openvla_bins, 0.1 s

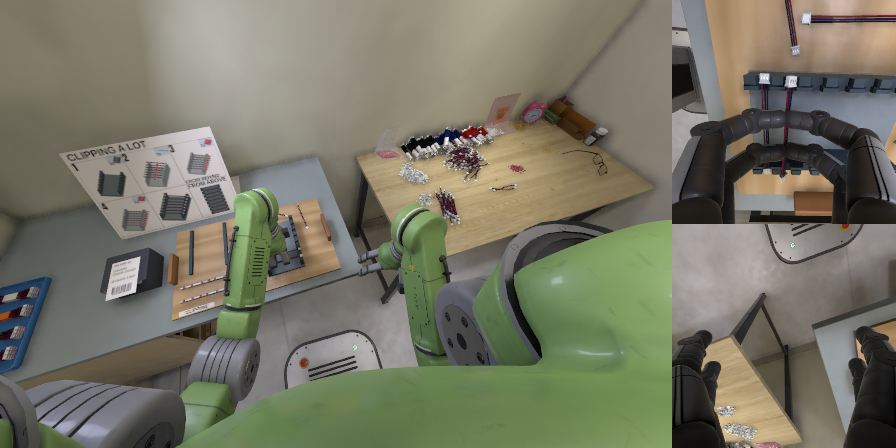R 148 123 626, 0 45 90, -100 -3 2, 126, tips 18 -79 144, 18 78 144, -18 78 144, -18 -78 144. L -176 98 706, 0 53 85, -31 -81 50, 0, tips 18 7 129, 18 -5 129, -18 -6 129, -18 8 132. Base. Camera 708, 0 -53 -85

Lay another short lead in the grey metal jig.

128 128 128 128 128 128 255 128 128 128 128 128 128 128 128 128 128 128 128 128 128 129 128 127 127 0 128 128 128 128 128 128 128 128 128 128 128 128 128 128 128
